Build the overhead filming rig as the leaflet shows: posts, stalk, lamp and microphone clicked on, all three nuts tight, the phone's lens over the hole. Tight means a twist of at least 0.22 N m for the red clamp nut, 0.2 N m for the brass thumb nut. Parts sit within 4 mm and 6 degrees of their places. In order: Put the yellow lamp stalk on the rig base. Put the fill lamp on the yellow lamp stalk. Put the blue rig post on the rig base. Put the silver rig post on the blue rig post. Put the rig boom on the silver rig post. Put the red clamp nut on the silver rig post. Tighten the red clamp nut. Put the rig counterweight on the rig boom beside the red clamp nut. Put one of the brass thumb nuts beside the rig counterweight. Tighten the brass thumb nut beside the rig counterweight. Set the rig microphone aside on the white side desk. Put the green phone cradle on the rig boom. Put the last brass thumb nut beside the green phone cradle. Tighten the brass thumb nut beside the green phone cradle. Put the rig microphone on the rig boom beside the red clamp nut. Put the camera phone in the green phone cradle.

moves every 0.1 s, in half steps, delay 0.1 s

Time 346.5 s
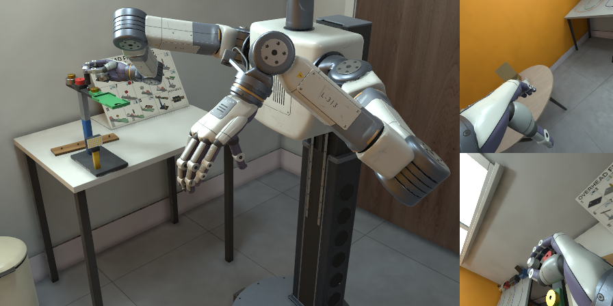C526 R378622655411501455455503589019t515529624i524563626m506563626r490542556l478541551e430575591 L489602434500600500585500553096t515512623i521394624m504394625r487393622l472396602e576603435

hold
R502500499
R499504498
R499510498499500503500
R497512499
R500512500
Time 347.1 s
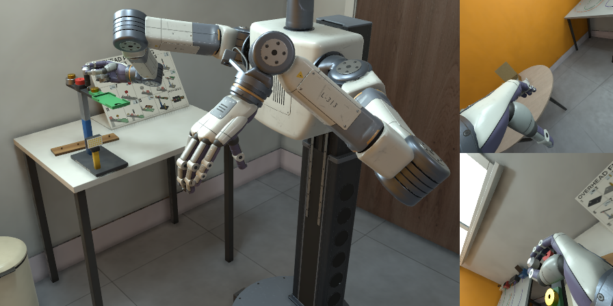C526 R378624655411500455455503589019t515529624i524563626m506563626r490542556l478541551e430576591 L489602434500600500585500553096t515512623i521394624m504394625r487393622l472396602e576603435

R500512500
R500512500
R500512500
R500512500
R500512500
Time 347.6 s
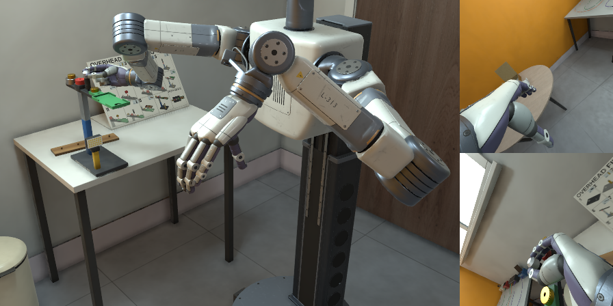C526 R378627655411500455455503589019t515529624i524563626m506563626r490542556l478541551e429578592 L489602434500600500585500553096t515512623i521394624m504394625r487393622l472396602e576603435

hold
hold
hold
hold
R500502500t502523493i498487496m500488495r500500501l500500501
R500508500t504537483i497480491m499481490
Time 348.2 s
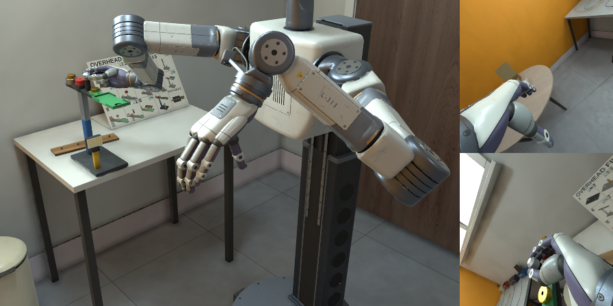C526 R378628655411500455455503589019t515529624i524563626m506563626r490542556l478541551e429579592 L489602434500600500585500553096t515512623i521394624m504394625r487393622l472396602e576603435

R498512501t506546475i496475489m498476487
R498516501r500501499
R496520501t505546475i495475489l500501499
R497524503i494474488
R497526503m496478488
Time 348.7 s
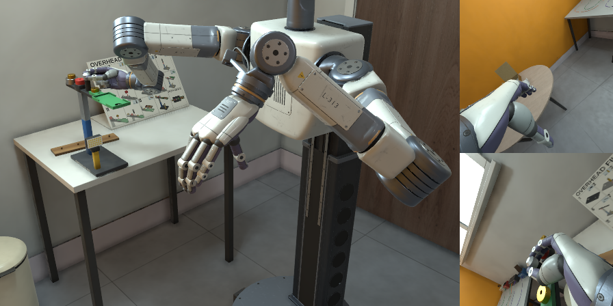C526 R378629655411499455455502589017t518530624i526562625m509561625r490543556l478541551e428581592 L490602434500600500585500553096t515512623i521394624m504394625r487393622l472396602e576603435

R495528504
R494532502t503546474i493476490m496478488
R495534504
R493534505
hold
